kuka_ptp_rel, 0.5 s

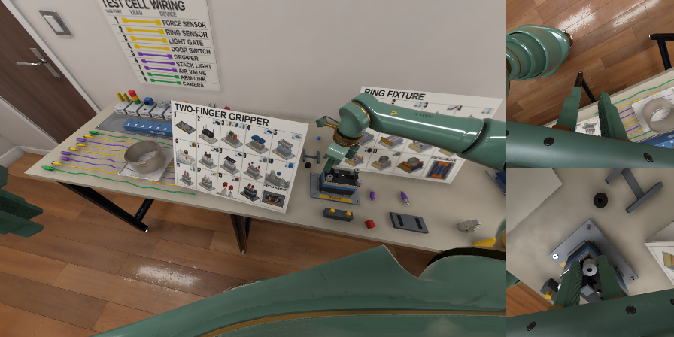R joints 66 70 -73 112 -135 101 -27, 406 -360 99, 0 0 -100, 60 -80 0, 23. L joints 92 73 -62 137 160 -137 52, 304 295 296, 0 0 -100, 91 40 0, 25. Torso joints 373. Base. Camera 126 -18 552, 59 -15 -80, -25 -97 0

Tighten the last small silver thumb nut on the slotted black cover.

R: PTP_REL {A1 2.36, A2 0.13, A3 -2.74, A4 -0.05, A5 0.87, A6 -1.00, A7 -24.18}
